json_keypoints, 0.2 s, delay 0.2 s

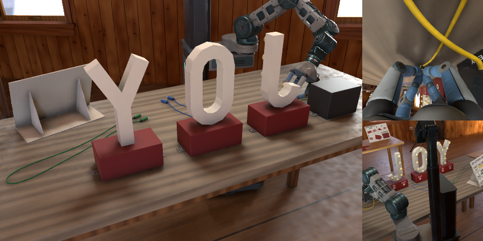R 112 -607 26, -61 -26 -74, -21 -85 47, 6, tips 0 -15 155, 15 0 154, 0 9 157, -9 0 157. Base. Camera -520 -1785 599, 13 87 -47, 99 -16 -3
{"arm": {"points": [185.7, -576.2, 115.1, 114.7, -596.6, 19.7, 109.3, -618.4, 31.8], "thumb": [0.0, -15.5, 154.5], "index": [14.8, 0.0, 154.1], "middle": [0.0, 9.1, 157.1], "ring": [-8.6, 0.0, 157.4]}, "base": [0.0, 0.0, 0.000]}

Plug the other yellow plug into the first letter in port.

{"arm": {"points": [185.8, -576.4, 127.3, 114.2, -599.0, 33.2, 109.9, -616.2, 42.7], "thumb": [0.0, -6.0, 150.0], "index": [-1.6, 0.0, 144.7], "middle": [0.0, -13.4, 142.1], "ring": [14.9, 0.0, 141.3]}}
